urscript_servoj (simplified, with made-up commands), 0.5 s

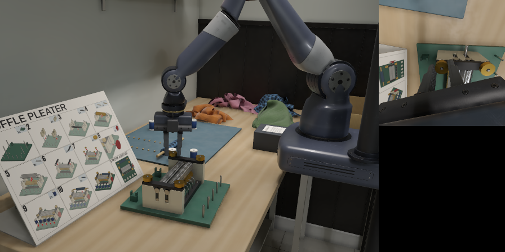R joints -29 49 88 0 43 94, 467 227 104, 0 0 -100, -90 -43 0, 26. Torso joints 578. Base. Camera 5 1119 510, 40 -87 -31, -91 -42 2
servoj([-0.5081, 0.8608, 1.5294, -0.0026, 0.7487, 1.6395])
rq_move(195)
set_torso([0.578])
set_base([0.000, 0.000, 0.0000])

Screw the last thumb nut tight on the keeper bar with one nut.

servoj([-0.5088, 0.8600, 1.5294, -0.0049, 0.7472, 2.5150])
rq_move(213)
